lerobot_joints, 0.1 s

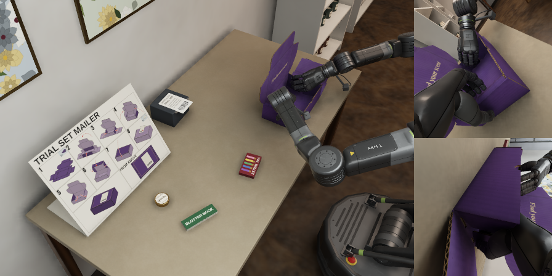R joints 56 42 -71 100 35 -29 -34, 583 -107 22, 78 -7 -62, 8 100 0, 0, tips 15 35 123, 20 47 124, 4 49 124, -13 48 122, -28 48 109. L joints 66 38 -66 84 97 -56 -62, 548 97 48, 24 -13 -96, 1 99 -14, 45, tips 15 -16 125, 21 -77 125, 4 -76 126, -12 -77 122, -27 -79 109. Torso joints 244. Base. Camera 170 1196 1089, 38 -57 -73, -83 -55 0
{"right_j1.pos": 56.0, "right_j2.pos": 42.4, "right_j3.pos": -70.9, "right_j4.pos": 99.5, "right_j5.pos": 35.2, "right_j6.pos": -29.1, "right_j7.pos": -34.3, "right_grip.pos": 0, "right_thumb_x.pos": 15.0, "right_thumb_y.pos": 35.3, "right_thumb_z.pos": 123.2, "right_index_x.pos": 20.1, "right_index_y.pos": 47.3, "right_index_z.pos": 124.4, "right_middle_x.pos": 4.2, "right_middle_y.pos": 49.0, "right_middle_z.pos": 123.8, "right_ring_x.pos": -12.5, "right_ring_y.pos": 48.0, "right_ring_z.pos": 121.7, "right_little_x.pos": -27.6, "right_little_y.pos": 48.0, "right_little_z.pos": 108.7, "left_j1.pos": 66.0, "left_j2.pos": 37.8, "left_j3.pos": -65.6, "left_j4.pos": 84.0, "left_j5.pos": 96.9, "left_j6.pos": -55.7, "left_j7.pos": -62.5, "left_grip.pos": 47, "left_thumb_x.pos": 15.1, "left_thumb_y.pos": -16.3, "left_thumb_z.pos": 125.1, "left_index_x.pos": 20.9, "left_index_y.pos": -76.6, "left_index_z.pos": 125.4, "left_middle_x.pos": 4.0, "left_middle_y.pos": -76.0, "left_middle_z.pos": 125.6, "left_ring_x.pos": -12.2, "left_ring_y.pos": -76.5, "left_ring_z.pos": 121.8, "left_little_x.pos": -27.0, "left_little_y.pos": -78.5, "left_little_z.pos": 108.7, "t1.pos": 243.7, "forward.pos": 0.0, "left.pos": 0.0, "turn_left.pos": 0.0}

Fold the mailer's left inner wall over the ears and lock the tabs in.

{"right_j1.pos": 55.4, "right_j2.pos": 42.4, "right_j3.pos": -70.8, "right_j4.pos": 99.3, "right_j5.pos": 34.5, "right_j6.pos": -28.6, "right_j7.pos": -34.3, "right_grip.pos": 0, "right_thumb_x.pos": 17.3, "right_thumb_y.pos": 58.4, "right_thumb_z.pos": 114.1, "right_index_x.pos": 19.1, "right_index_y.pos": 28.2, "right_index_z.pos": 114.1, "right_middle_x.pos": 4.2, "right_middle_y.pos": 47.8, "right_middle_z.pos": 123.2, "right_ring_x.pos": -12.0, "right_ring_y.pos": 47.0, "right_ring_z.pos": 121.4, "right_little_x.pos": -27.3, "right_little_y.pos": 47.5, "right_little_z.pos": 108.5, "left_j1.pos": 66.3, "left_j2.pos": 37.1, "left_j3.pos": -66.8, "left_j4.pos": 83.5, "left_j5.pos": 94.9, "left_j6.pos": -55.8, "left_j7.pos": -61.2, "left_grip.pos": 44, "left_thumb_x.pos": 15.1, "left_thumb_y.pos": -18.4, "left_thumb_z.pos": 125.0, "left_index_x.pos": 20.9, "left_index_y.pos": -75.6, "left_index_z.pos": 125.4, "left_middle_x.pos": 4.0, "left_middle_y.pos": -75.7, "left_middle_z.pos": 125.6, "left_ring_x.pos": -12.7, "left_ring_y.pos": -76.9, "left_ring_z.pos": 121.8, "left_little_x.pos": -27.1, "left_little_y.pos": -78.5, "left_little_z.pos": 108.7, "t1.pos": 243.4, "forward.pos": -0.1, "left.pos": 0.0, "turn_left.pos": 0.0}
